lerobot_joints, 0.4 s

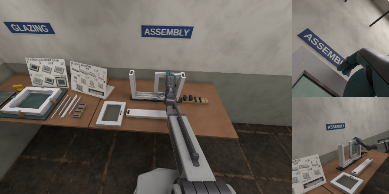R joints -6 73 73 8 42 -9, 795 64 301, 98 -1 -21, 21 0 98, 60, tips 15 10 122, 23 84 123, 6 85 123, -9 32 78, -18 32 70. Torso joints 695. Base. Head 5 48. Camera 32 178 873, 67 6 -74, 9 -100 0
{"j1.pos": -5.5, "j2.pos": 73.1, "j3.pos": 73.1, "j4.pos": 8.4, "j5.pos": 42.1, "j6.pos": -8.8, "grip.pos": 64, "thumb_x.pos": 14.7, "thumb_y.pos": 9.7, "thumb_z.pos": 121.9, "index_x.pos": 23.5, "index_y.pos": 84.4, "index_z.pos": 123.3, "middle_x.pos": 6.5, "middle_y.pos": 85.0, "middle_z.pos": 122.8, "ring_x.pos": -8.6, "ring_y.pos": 31.5, "ring_z.pos": 78.0, "little_x.pos": -18.4, "little_y.pos": 32.0, "little_z.pos": 70.0, "t1.pos": 694.6, "forward.pos": 0.0, "left.pos": 0.0, "turn_left.pos": 0.0, "pan.pos": 4.9, "tilt.pos": 48.0}

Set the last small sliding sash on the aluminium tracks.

{"j1.pos": -5.6, "j2.pos": 73.0, "j3.pos": 70.3, "j4.pos": 8.5, "j5.pos": 42.3, "j6.pos": -8.9, "grip.pos": 67, "thumb_x.pos": 14.7, "thumb_y.pos": 7.7, "thumb_z.pos": 121.8, "index_x.pos": 23.5, "index_y.pos": 87.0, "index_z.pos": 123.3, "middle_x.pos": 6.5, "middle_y.pos": 87.1, "middle_z.pos": 122.9, "ring_x.pos": -8.6, "ring_y.pos": 31.5, "ring_z.pos": 77.8, "little_x.pos": -18.2, "little_y.pos": 32.2, "little_z.pos": 70.2, "t1.pos": 694.6, "forward.pos": -0.2, "left.pos": -0.2, "turn_left.pos": 0.0, "pan.pos": 4.8, "tilt.pos": 48.0}
